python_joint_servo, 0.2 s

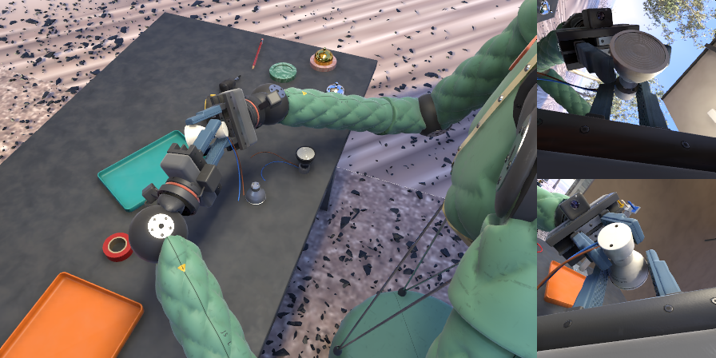R joints 19 17 -45 115 -73 28 -126, 585 191 277, 12 95 28, 52 -30 80, 49. L joints -4 37 -4 127 -57 55 39, 552 178 290, 16 -98 13, 27 17 95, 27. Torso joints 766. Camera 195 592 816, 33 -55 -77, -85 -52 0
right.servo_j([0.326, 0.300, -0.783, 2.009, -1.270, 0.494, -2.199])
right.gripper.move(0.049)
left.servo_j([-0.066, 0.642, -0.072, 2.209, -1.003, 0.956, 0.688])
left.gripper.move(0.027)
torso.move(0.766)

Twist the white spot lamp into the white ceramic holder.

right.servo_j([0.324, 0.303, -0.784, 2.015, -1.272, 0.492, -2.198])
right.gripper.move(0.039)
left.gripper.move(0.000)
